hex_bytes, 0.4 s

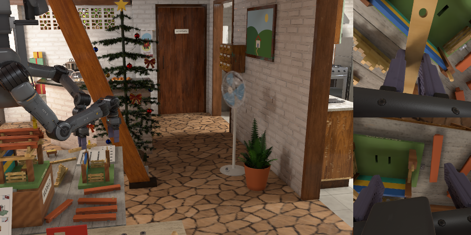R -367 613 1944, 0 100 0, 46 0 -89, 94. L -567 688 2012, 0 100 0, 68 0 -73, 23. Base. Camera 1692, 0 25 97, 100 1 0

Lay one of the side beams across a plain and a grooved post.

8008008008008008000009B28978718077F9BA6FFF800800800
